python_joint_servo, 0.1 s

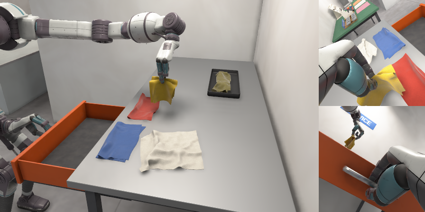R joints 60 49 -109 134 -75 -99 99, 425 -95 772, 83 2 -56, 56 1 83, 13, tips 21 42 152, 27 76 154, 6 75 153. L joints 114 20 -66 44 105 -86 -66, 936 103 1024, 0 -1 -100, -1 100 -1, 0, tips 22 -50 152, 24 -70 154, 9 -56 79. Torso joints 406. Base. Camera 1188 -982 1435, -22 87 -44, 97 24 0
right.servo_j([1.056, 0.850, -1.900, 2.343, -1.310, -1.727, 1.732])
right.gripper.move(0.013)
right.move_thumb(0.021, 0.042, 0.152)
right.move_index(0.027, 0.076, 0.154)
right.move_middle(0.006, 0.075, 0.153)
left.servo_j([1.986, 0.352, -1.155, 0.775, 1.826, -1.502, -1.155])
left.gripper.move(0.000)
left.move_thumb(0.022, -0.050, 0.152)
left.move_index(0.024, -0.070, 0.154)
left.move_middle(0.009, -0.056, 0.079)
torso.move(0.406)
base.move(0.000, 0.000, 0.000)

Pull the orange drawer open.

right.servo_j([1.049, 0.852, -1.910, 2.335, -1.351, -1.727, 1.739])
right.gripper.move(0.022)
right.move_thumb(0.021, 0.037, 0.153)
right.move_index(0.029, 0.081, 0.155)
right.move_middle(0.006, 0.080, 0.154)
left.move_thumb(0.023, -0.068, 0.145)
left.move_index(0.028, -0.052, 0.146)
